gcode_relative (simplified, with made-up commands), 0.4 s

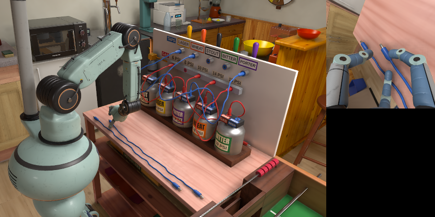R 342 272 46, -2 77 -64, 4 -64 -77, 50, tips 0 -26 146, 23 14 147, -27 39 148. Base. Camera -305 -945 844, 57 67 -47, 78 -63 3

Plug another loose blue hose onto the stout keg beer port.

G91 G1 X-0.1 Y3.9 Z-1.0 A0.0 B0.0 C-2.8 S28.4
M100 (thumb) 0.0 5.1 0.0
M100 (index) -4.0 -2.9 0.0
M100 (middle) 3.9 -18.5 -0.9
